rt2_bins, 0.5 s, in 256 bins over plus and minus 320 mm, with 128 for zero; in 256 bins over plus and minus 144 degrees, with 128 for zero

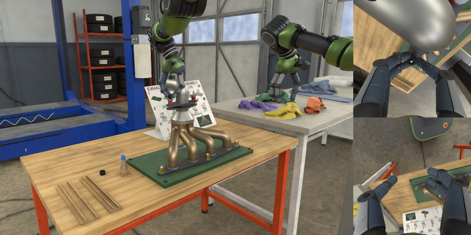R 289 -300 282, 0 0 -100, 18 98 0, 62, tips 0 -40 145, 12 39 146, -12 39 147. L 650 -60 279, 14 4 -99, -87 -47 -14, 8, tips 0 15 144, 12 -10 146, -12 -11 146. Base. Camera -194 572 453, 76 -60 -25, -62 -78 -1

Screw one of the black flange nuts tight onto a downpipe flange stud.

0 128 128 128 128 128 128 129 128 128 128 128 128 128 128 128 128 128 129 128 129 126 74 255 128 128 128 128 128 128 128 128 128 128 128 128
